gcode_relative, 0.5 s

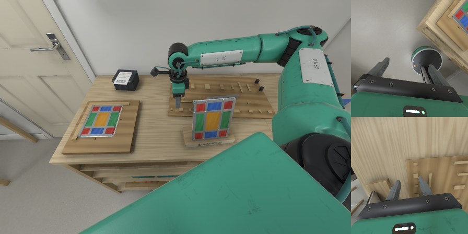R 507 -251 104, 0 0 -100, 91 -41 0, 50. L 384 402 274, 0 0 -100, 0 -100 0, 110. Base. Head -28 52. Camera 120 -35 546, 54 -29 -79, -47 -88 0

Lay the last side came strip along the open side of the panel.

T1 G91 G1 X-6.6 Y-116.6 Z0.3 A-0.1 B0.2 C0.9 S49.8
T2 G91 G1 X0.0 Y-0.3 Z0.1
